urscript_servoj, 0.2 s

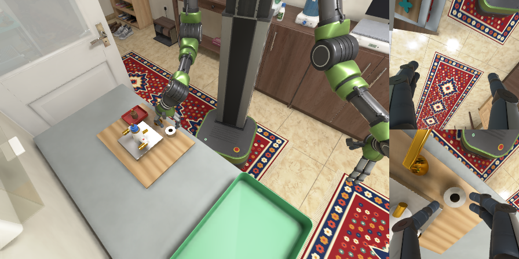R joints -14 5 80 -40 -80 -94, 506 -184 80, 0 0 -100, -41 91 0, 56, tips 0 -37 145, 12 36 147, -12 36 146. L joints 41 33 50 -27 -112 -45, 442 594 139, 0 0 -100, -100 0 0, 126, tips 0 75 145, 12 -74 147, -12 -74 147. Torso joints 773. Base. Camera 973 209 828, -53 -28 -80, -41 91 -5
servoj([-0.2492, 0.0859, 1.3995, -0.7003, -1.3947, -1.6448]) # right
rq_move(141) # right
set_thumb([0.000, -0.037, 0.145]) # right
set_index([0.012, 0.036, 0.147]) # right
set_middle([-0.012, 0.036, 0.146]) # right
servoj([0.7125, 0.5702, 0.8704, -0.4714, -1.9632, -0.7774]) # left
rq_move(0) # left
set_thumb([0.000, 0.075, 0.145]) # left
set_index([0.012, -0.074, 0.147]) # left
set_middle([-0.012, -0.074, 0.147]) # left
set_torso([0.773])
set_base([0.000, 0.000, 0.0000])

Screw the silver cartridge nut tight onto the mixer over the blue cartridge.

servoj([-0.2498, 0.1084, 1.3311, -0.7071, -1.3752, -1.5982]) # right
set_middle([-0.012, 0.037, 0.146]) # right
servoj([0.7123, 0.5707, 0.8694, -0.4713, -1.9629, -0.7770]) # left
set_base([0.000, 0.000, -0.0002])
